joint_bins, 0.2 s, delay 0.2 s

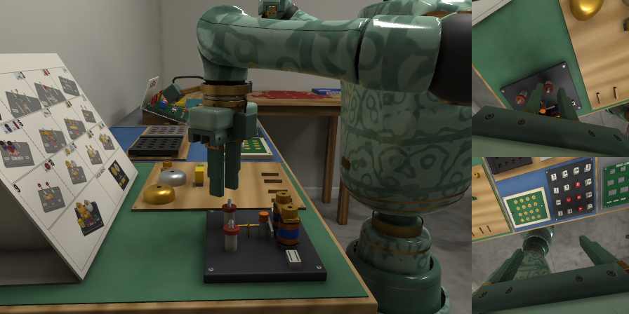R joints 131 58 -79 122 -110 145 -164, 331 -245 302, 0 0 -100, 0 -100 0, 110. L joints 90 66 -78 105 -131 115 -35, 472 356 72, 0 0 -100, -59 -80 0, 29. Torso joints 292. Base. Camera 488 893 266, -6 -96 -27, -100 6 1

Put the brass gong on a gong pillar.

128 128 128 128 128 128 128 255 128 101 131 106 117 135 176 163 128 128 128 128
